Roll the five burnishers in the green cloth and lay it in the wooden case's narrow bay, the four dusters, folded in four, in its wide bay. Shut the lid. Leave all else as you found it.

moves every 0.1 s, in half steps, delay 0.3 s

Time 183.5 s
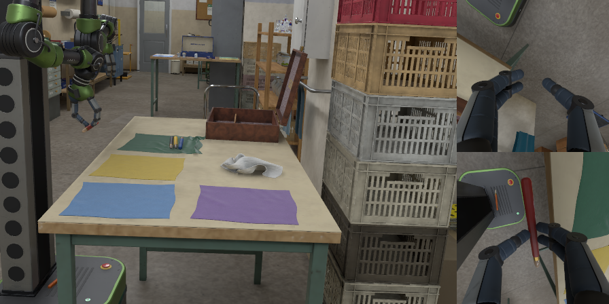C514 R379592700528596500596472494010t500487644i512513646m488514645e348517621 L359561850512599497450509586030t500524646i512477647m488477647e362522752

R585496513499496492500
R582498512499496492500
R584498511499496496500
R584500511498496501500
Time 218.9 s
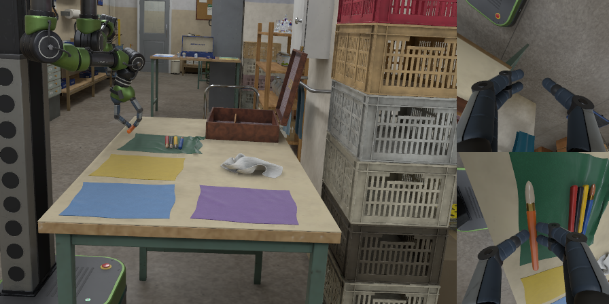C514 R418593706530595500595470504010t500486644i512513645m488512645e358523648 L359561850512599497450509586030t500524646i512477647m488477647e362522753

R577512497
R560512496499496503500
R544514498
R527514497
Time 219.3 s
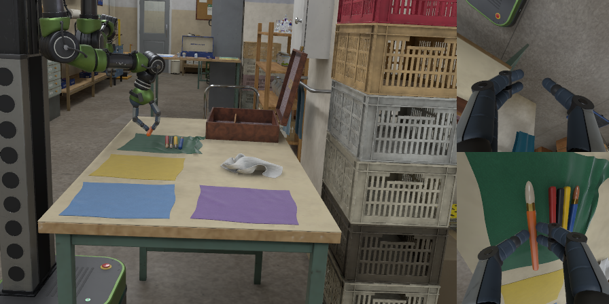C514 R434595705527596500596473508010t500486644i512513645m488512645e369522656 L359561850512599497450509586030t500524646i512477647m488477647e362522753

R512516498
R506516498500500500500
R502518499
R502520499
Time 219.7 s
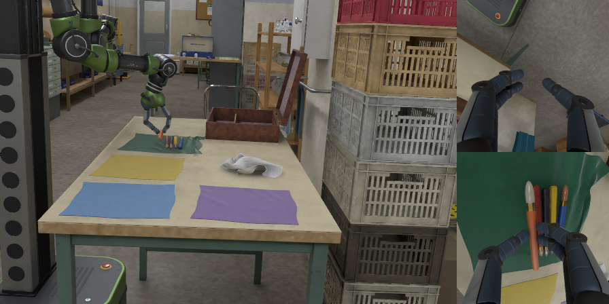C514 R441598705526597500596474509010t500486644i512513645m488512645e374521659 L359561850512599497450509586030t500524646i512477647m488477647e362522753

R502520499
R499516498
R499512498
R497508499
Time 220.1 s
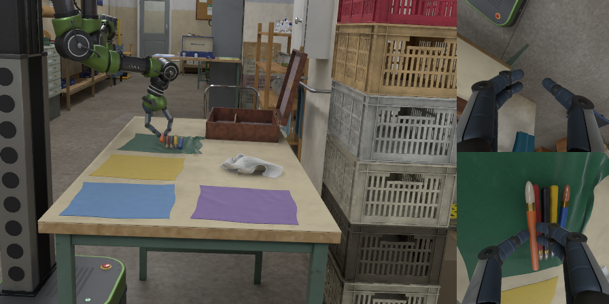C514 R442601705526597500596474509010t500486644i512513645m488512645e375521660 L359561850512599497450509586030t500524646i512477647m488477647e362522753

hold
R499504498
hold
hold
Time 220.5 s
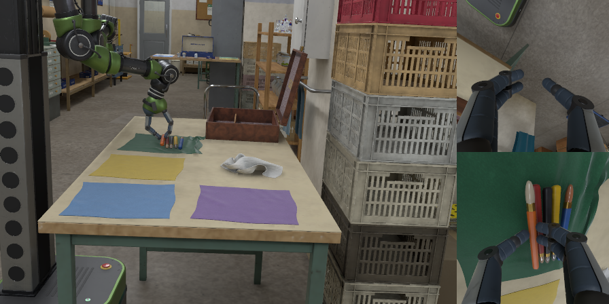C514 R442603705526597500596474509009t500486644i512513645m488512645e376521660 L359561850512599497450509586030t500524646i512477647m488477647e362522753

R499500498
R499498498
R501498497
R501496497
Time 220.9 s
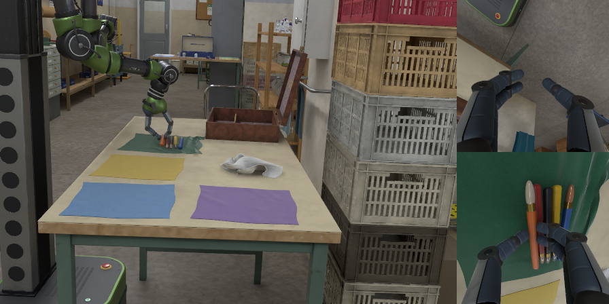C514 R442603705526597500596474509010t500486644i512513645m488512645e376521660 L359561850512599497450509586030t500524646i512477647m488477647e362522753

hold
hold
hold
hold
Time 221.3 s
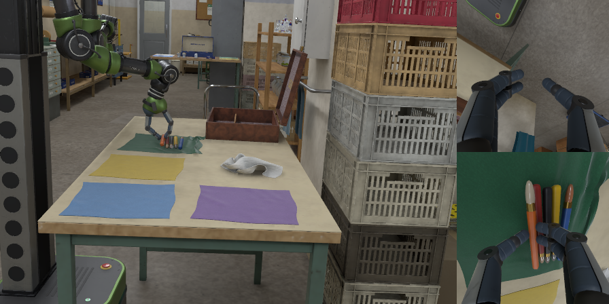C514 R442602705526597500596474509010t500486644i512513645m488512645e376521660 L359561850512599497450509586030t500524646i512477647m488477647e362522753

hold
hold
R497498499
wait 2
Rt500504499i500498500m500498500
Rt500499500i500499500m500499500
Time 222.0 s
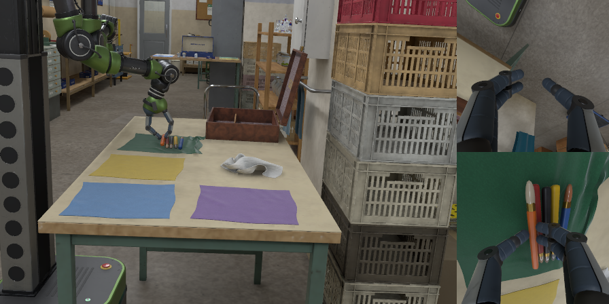C514 R442602705526597500596474509010t500486644i512513645m488512645e376521660 L359561850512599497450509586030t500524646i512477647m488477647e362522753

Rt500498500i500501500m500501500
R497498497t500498500i500502500m500502500
hold
Rm500502500
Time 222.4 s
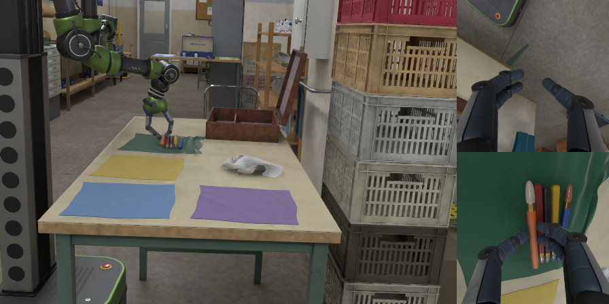C514 R442602705526597500596474509011t500485645i512514646m488513646e376521660 L359561850512599497450509586030t500524646i512477647m488477647e362522753

Rt500497500i500503500m500504500
Ri500503500
Rt500497501m500504501
Rt500498501i500502501
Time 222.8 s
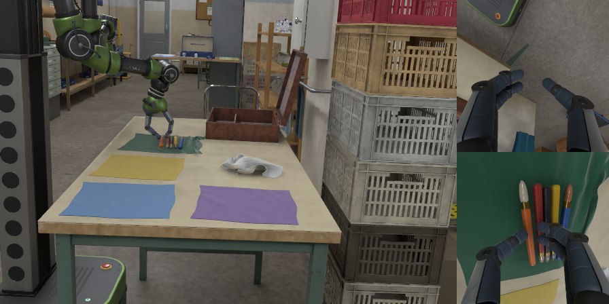C514 R442602705526597500596474509015t500483644i512515646m488515646e375521660 L359561850512599497450509586030t500524646i512477647m488477647e362522753

Rt500497501i500503501m500503501
hold
R497498499i500502500m500502500
R497494497499498498500
R494488496499494496500t500499500i500501500m500501500
R491478492496490495500i500501500m500501500
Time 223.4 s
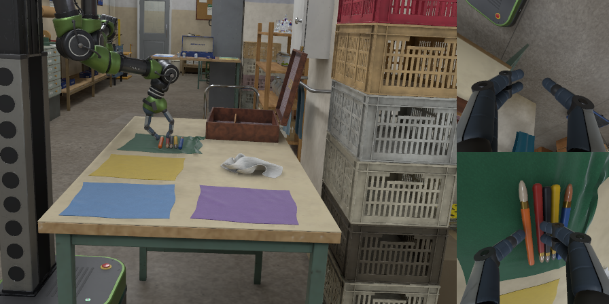C514 R442602705526597500596474509024t500479645i512520647m488520647e375521660 L359561850512599497450509586030t500524646i512477647m488477647e362522753

R490470491496488493500
R487464487495486491500
R487458486494484489500t500499500i500501500m500501500
R484456484492480490500
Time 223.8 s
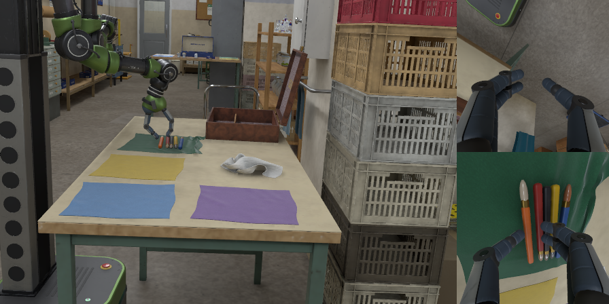C514 R441600704528596499595473513026t500478646i512521647m488521647e373521659 L359561850512599497450509586030t500524646i512477647m488477647e362522753

R484452484492480488500
R484452484492480488500
R484452484492480488500
R486456484492482490500
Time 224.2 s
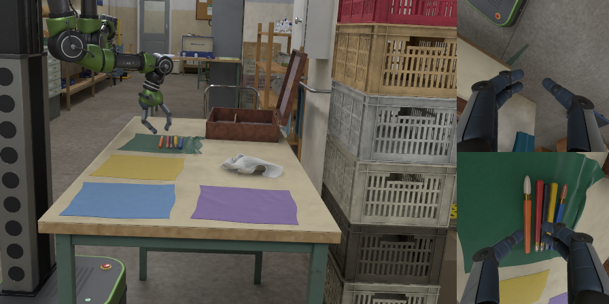C514 R440593702533594499592468523028t500477646i512522647m488522647e368522656 L359561850512599497450509586030t500524646i512477647m488477647e362522753

R487460486492482490500t500499500i500501500m500501500
R487466487495486491500
R490474491496488493500
R496484493
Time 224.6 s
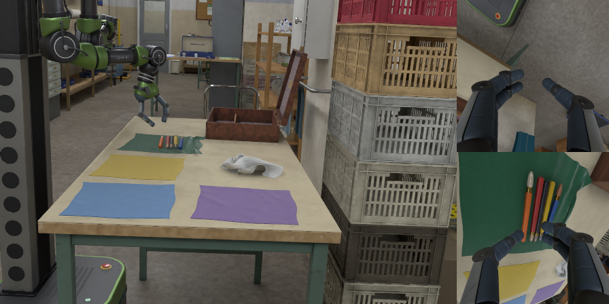C514 R438586700539592499587464534028t500477646i512522647m488522647e364522652 L359561850512599497450509586030t500524646i512477647m488477647e362522753

R497492497
hold
hold
hold
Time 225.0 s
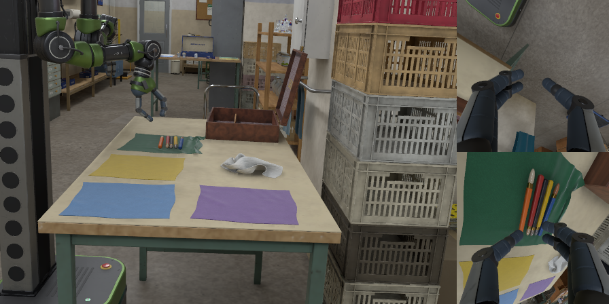C514 R436582699542591499583462540030t500476646i512523647m488523647e362523651 L359561850512599497450509586030t500524646i512477647m488477647e362522753

R501500504502494499500t500499500i500502500m500502500 L510500499500504500500
R505502509504488499500t500497500i500503500m500503500 L523502500500508500500
R507504514506482498500 L534502501500512500500
R510506516508478497500t500497500i500503500m500503500 L540502501500514500500
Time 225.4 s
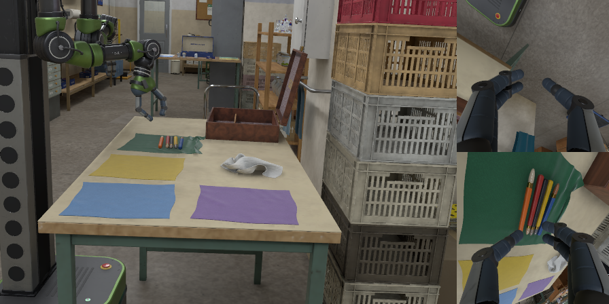C514 R436582699542591500583462541030t500476646i512523647m488523647e362523651 L360561850512599497450509586030t500524646i512477647m488477647e362522753

R511506520508476497500t500498500 L547502501501516502500
R509506520508474497500t500497500i500503500m500503500 L551504500501518502500
R510504522508472497500 L554504498502520499500
R509506520508468497500t500497500i500503500m500503500 L556504498502520499500
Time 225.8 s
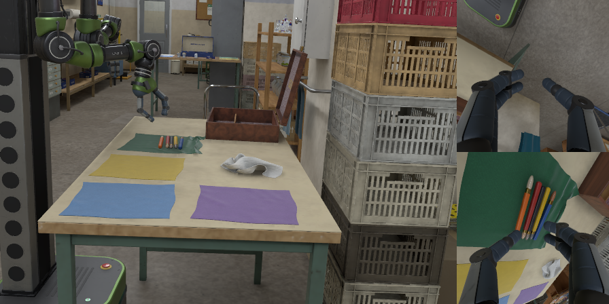C514 R438583702543590507577459549037t500472646i512526647m488527647e362523651 L366562850511599496456509590030t500524646i512477647m488477647e361522753

R510506522507466496500 L559504494502522499500
R507506521507466496500t500497500i500503500m500503500 L561504494500522500500
R508504523507464496500 L564504491500522500500
R508504523507462496500t500497500i500503500m500503500 L566504490500522500500
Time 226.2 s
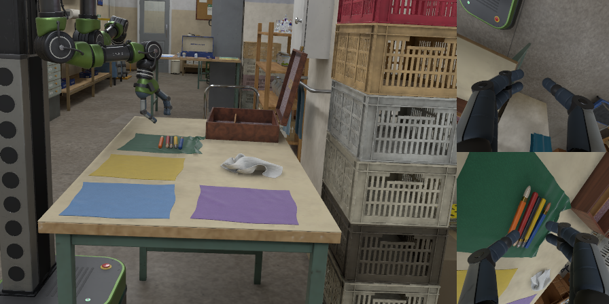C514 R440584706542589518568456559043t500469646i512529647m488529647e362523651 L375562850510599495467508594030t500524646i512477647m488477647e361522753

R505504521507460496500i500503500m500503500 L569504487503524501500
R505504521504460494500t500497500i500504500m500504500 L571506484503526501500
R505504520504458494500t500497500 L574506481502526499500
R503504520504458494500t500497500i500503500m500503500 L574506477500526500500
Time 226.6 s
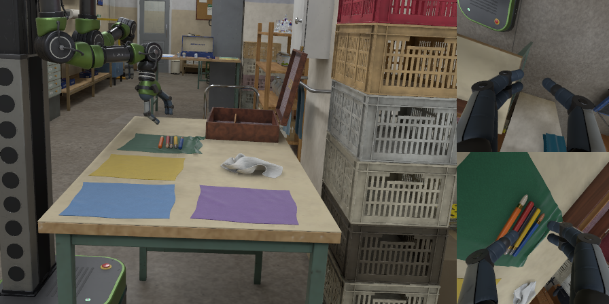C514 R441585710539587530553452570049t500466646i512532647m488532647e362523651 L386563849508599494479507597030t500524646i512477647m488477647e360522754

R502506518504456494500t500497500 L576504474500526500500
R501506516502456493500t500497500i500503500m500503500 L574504470500528500500
R501506515500454494500t500497500 L576506468502528499500
R499504515499454492500t500497500i500504500m500504500 L576506463502528499500
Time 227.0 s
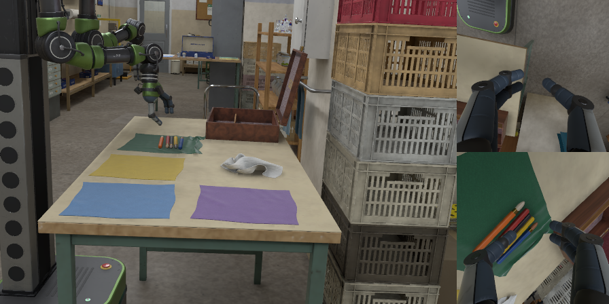C514 R442586714533585541534449579055t500463646i512535647m488535647e362523651 L398565846506600494493507600030t500524646i512477647m488477647e359522754

R498506513499452492500 L577506459502530499500
R497506510497452492500t500497500i500504500m500504500 L576506457502530499500
R498506507497450491500 L575506453500530500500
R498506505495450491500t500496500i500503500m500503500 L574506449500530500500
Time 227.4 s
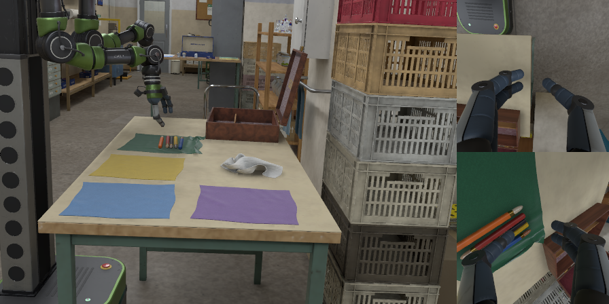C514 R442587717525584548510448585061t500460646i512539647m488539647e363523652 L411566840505600494509506599030t500524646i512477647m488477647e359522755

R497508503495450491500 L572506446502530499500
R496508501492452490500t500497500i500503500m500503500 L572506444502530499500
R497510497492452490500t500498500 L570506440502530499500
R498510494490452491500t500497500i500504500m500504500 L569506436502530499500
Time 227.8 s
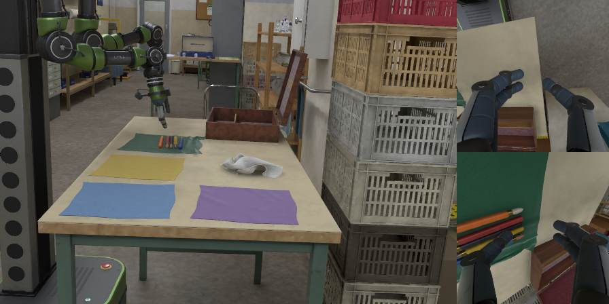C514 R442588718515584552484451585068t500457646i512542647m488542647e363523652 L423567833503600494526505597030t500524646i512477647m488477647e358522756

R499510492490450491500 L566506433502532499500
R499510492490450489500t500497500i500504500m500504500 L565506429500532500500
R501510489488452489500 L559506427500530500500
R502510487488452489500t500497500i500503500m500503500 L557506426502530499500
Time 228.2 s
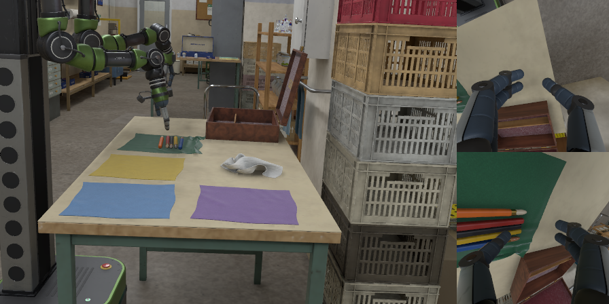C514 R442590718505586550459456580074t500454646i512545647m488545647e363522652 L434568823502600495542504591030t500524646i512477647m488477647e358522757

R503510484485454488500 L554506424502530499500
R502510482485454488500t500496500i500503500m500503500 L552506423502530499500
R504510482483456489500 L549506420500530500500
R506510481483456489500t500497500i500503500m500503500 L544506419500530500500
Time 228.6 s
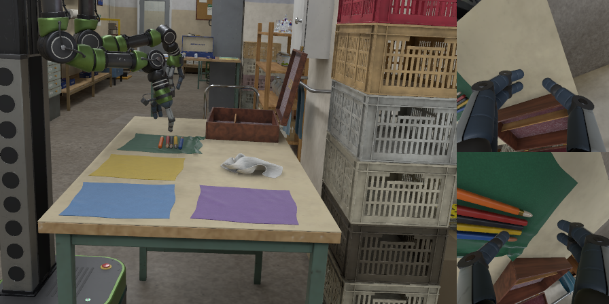C514 R442592716497590544436464568080t500451646i512548647m488548647e364522652 L444569811501600496557503582030t500524646i512477647m488477647e358523758

R508508480483456489500t500498500 L540506419502530499500
R510508480483458489500t500497500i500503500m500503500 L538504419502528499500
R509508478483460489500 L533504419502528499500
R509508478483460489500t500497500i500504500m500504500 L532504419499528498500
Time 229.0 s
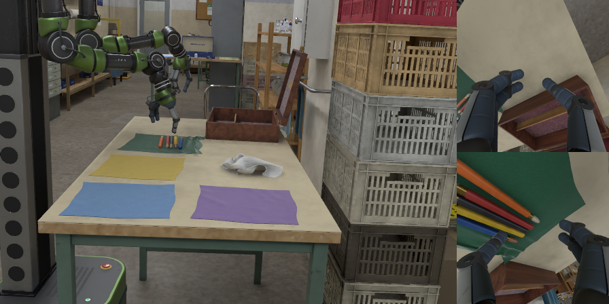C514 R443593713493594534419474553086t500448646i512551647m488551647e364522652 L452571798499600497570503572030t500524646i512477647m488477647e358523759

R511506477483462489500 L527506419499526498500
R512506479483464489500t500497500i500504500m500504500 L523506420499526498500
R514504478483466489500 L520506421502526499500
R514504480483468489500t500496500i500503500m500503500 L516504423502524499500
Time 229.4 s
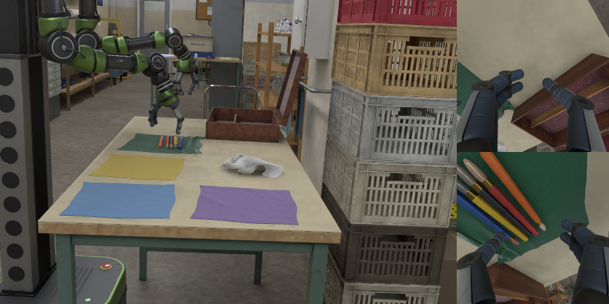C514 R445595709492597524408484535092t500445646i512554647m488554647e364522652 L457572785499600498580502560030t500524646i512477647m488477647e359523759

R514504480483470489500 L514504423502524499500
R514502480484470491500t500497499i500503499m500503499 L511504427500524500500
R515502482484472491500 L510504429500522500500
R513500483485474493500t500497500i500503500m500503500 L506504432500522500500
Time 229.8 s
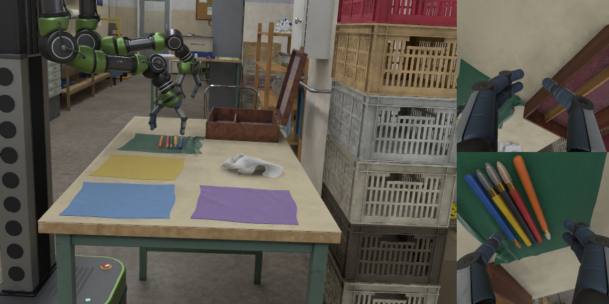C514 R447596706494599513402492518099t500441646i512557647m488557647e364522653 L460573773499600499587501549030t500524646i512477647m488477647e359523760

R512498485487476492500 L503504435499520498500
R509498489489478491500i500502500 L502504438499520498500
R504502492 L499504441500518500500
R501508496494492496500 L500504445500518500500
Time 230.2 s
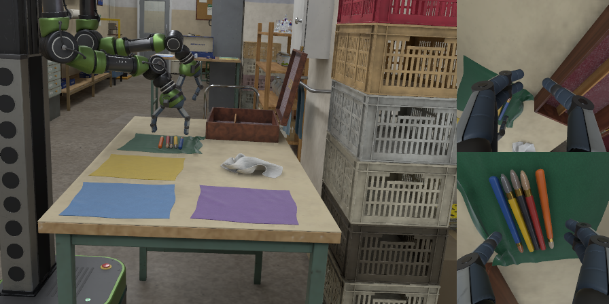C514 R450596703497600504400497504105t500438645i512561647m488561647e365522653 L462574762499600500593501537030t500524646i512477647m488477647e359523760

R499516498 L500502449500516500500
R500520500 L497502454500514500500
R498524501 L497502467
R497526499
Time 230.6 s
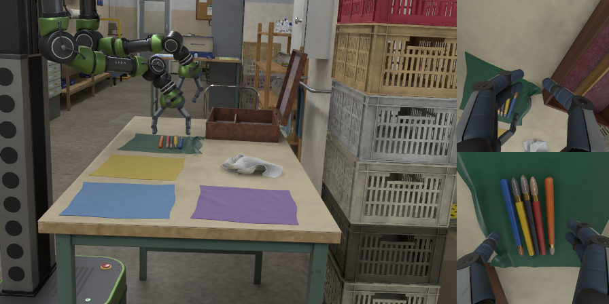C514 R451597702500600500400500497106t500438646i512561647m488561647e364522653 L462574753499600500596501528030t500524646i512477647m488477647e360523760

R497528499 L497500492499502498500
R497526499
R497522499
R498516501
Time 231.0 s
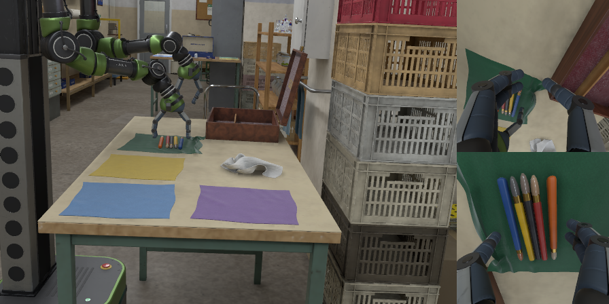C514 R451602702500600500400500497106t500438646i512561647m488561647e365522653 L462575749499600500597501524030t500524646i512477647m488477647e360523760

R497510499
hold
hold
hold
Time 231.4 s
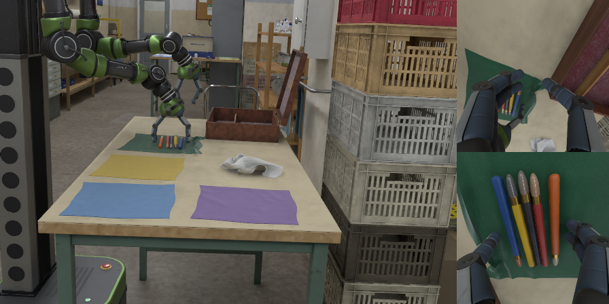C514 R451605702500600500400500497106t500438646i512561647m488561647e366522654 L462575749500600500597500524030t500524646i512477647m488477647e360523760

R500500500t500502500i500498500m500498500
R500500500502502499500t500503500i500497500
Ri500497500
R498500501t500502500
R498500501500502500500t500506501i500495501m500495501
Rt500504500i500495500m500496500
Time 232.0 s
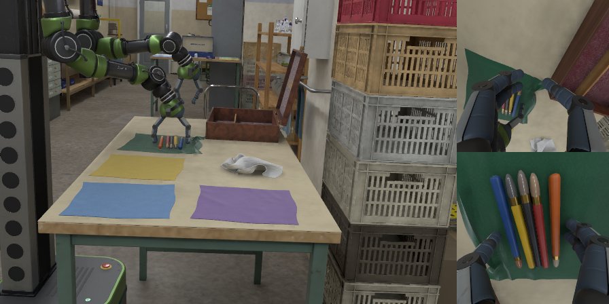C514 R451605702500600500400500498103t500440646i512559647m488559647e366522654 L462575749500600500597500524030t500524646i512477647m488477647e360523760

R498500501500502500500i500496500
Rt500502499i500497499m500497499
Rt500501500i500499500m500500499
R500498500t500505500i500496500m500497500
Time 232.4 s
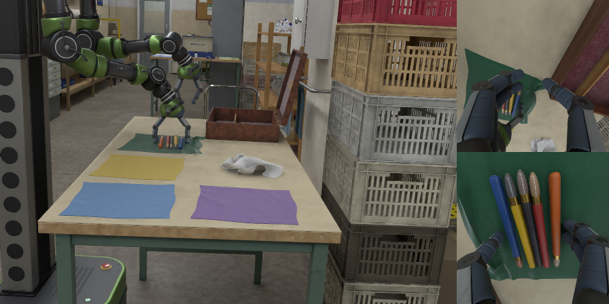C514 R451605702500600500400500499093t500444646i512554647m488555647e366522654 L462575749500600500597500524030t500524646i512477647m488477647e360523760

Rt500502500i500498500m500499500
R500498500500502500500t500505500i500496500m500496500
Rt500501500i500499500m500499500
Ri500499500m500497500
hold
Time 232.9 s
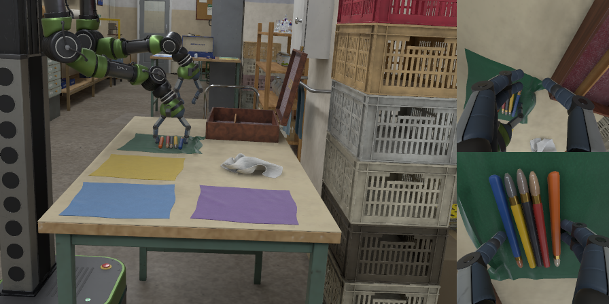C514 R451605702500600500400500499087t500448646i512551647m488553647e367522654 L462575749500600500597500524030t500524646i512477647m488477647e360523760

Rt500501500i500499500m500497500
Rt500504500i500497500
Rt500502500i500498500m500497500
R499500498500502500500t500503500i500497500m500497500
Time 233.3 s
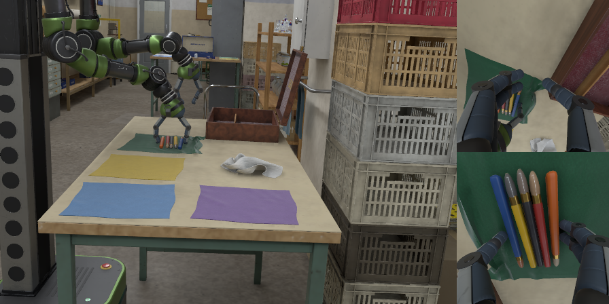C514 R451605702500600500400500500084t500449646i512550647m488551647e367522654 L462575749500600500597500524030t500524646i512477647m488477647e360523760

Rt500501500i500499500
Rt500504500i500497500m500498500
Rt500500499i500499500m500499500
Rt500504500i500497500m500497500
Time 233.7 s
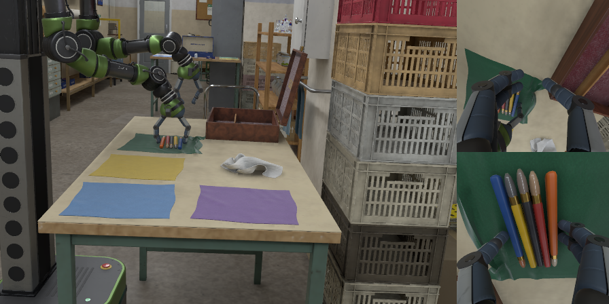C514 R451605702500600500400500500079t500452646i512548646m488548647e367522654 L462575749500600500597500524030t500524646i512477647m488477647e360523760

Rt500501500i500499500m500499500
Ri500499500m500498500
Rt500501500m500499500
R500498500500502500500i500499500m500498500
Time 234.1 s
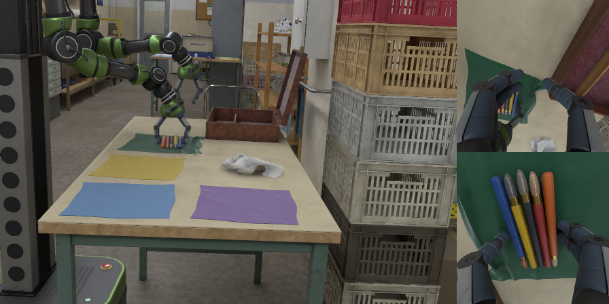C514 R451606702500600500400500501075t500454645i512546646m488547646e367522654 L462575749500600500597500524030t500524646i512477647m488477647e360523760

Rm500498500
hold
Ri500499500
hold
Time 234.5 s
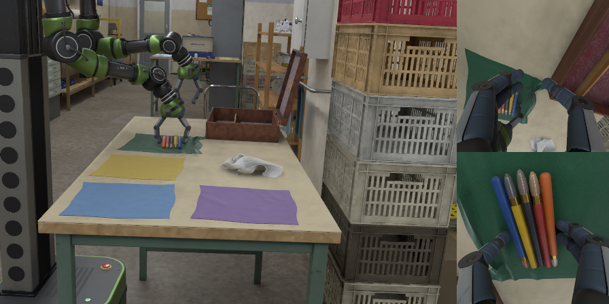C514 R451605702500600500400500501073t500455645i512545646m488546646e367522655 L462575749500600500597500524030t500524646i512477647m488477647e360523760

Rm500498500
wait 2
Rt500498500i500501500m500500501
Rm500500501
Rt500496500i500503500m500502500 Li500499500
hold
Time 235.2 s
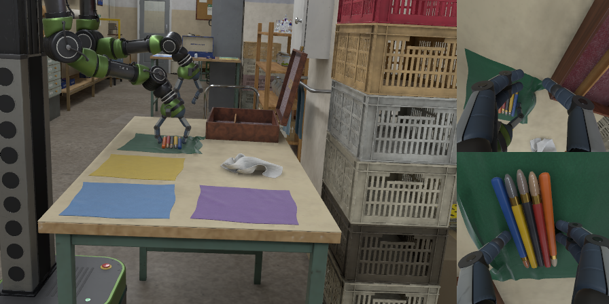C514 R452605702500600500400500502072t500455645i512545646m488545647e367522655 L462575749500600500597500524030t500524646i512477647m488477647e360523760

Rt500498500
Rm500501500
R497494499
R497488499
R497478499t500501500i500499500 Lt500501500
R498468501m500499500
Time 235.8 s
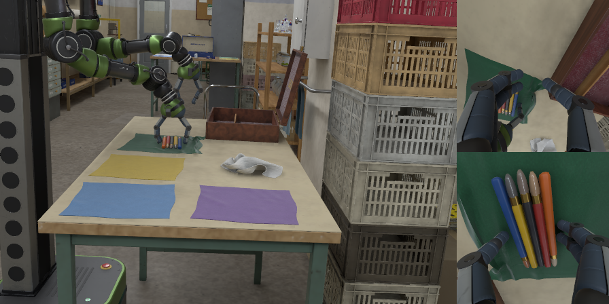C514 R452605702500600500400500502078t500452645i512547646m488547647e367522655 L462575749500600500597500524030t500524646i512476647m488477647e360523760

R498462501t500503500i500498500
R498466501t500501500i500499500
R499474498t500502500i500499500 L501500496
R501484496t500505500i500496500m500496500 L502502489500502500500
